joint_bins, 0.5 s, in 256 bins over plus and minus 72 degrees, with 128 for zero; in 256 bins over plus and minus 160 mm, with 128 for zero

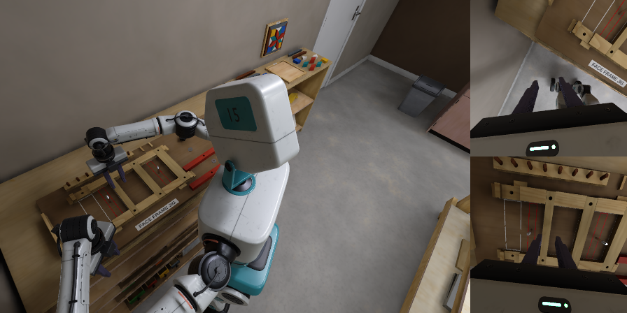R joints 98 -7 -94 42 -81 92 -107, 566 27 113, 0 0 -100, -42 -91 0, 35. L joints 115 70 -99 122 106 -98 67, 360 301 158, 0 0 -100, 25 -97 0, 55. Torso joints 372. Base. Camera -9 402 984, 16 -63 -76, -93 -36 11

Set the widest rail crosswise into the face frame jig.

128 128 128 128 128 128 129 70 128 128 128 128 128 128 128 109 128 128 128 113
